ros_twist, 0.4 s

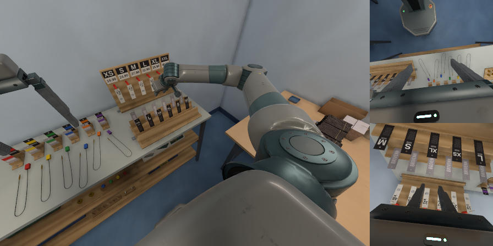R 733 -309 165, 66 -1 -75, 1 100 0, 44. L 473 131 373, 0 0 -100, 0 100 0, 128. Base. Camera 119 -47 620, 53 -39 -75, -60 -80 0

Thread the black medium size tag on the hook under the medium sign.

right_twist: {linear: {x: -0.135, y: -0.189, z: -0.047}, angular: {x: -0.02, y: 0.22, z: 0.00}}
right_gripper: {position: 0.044}
left_twist: {linear: {x: 0.000, y: -0.001, z: 0.000}, angular: {x: 0.00, y: 0.00, z: 0.00}}
left_gripper: {position: 0.128}
cmd_vel: {linear: {x: 0.000, y: 0.000}, angular: {z: 0.000}}
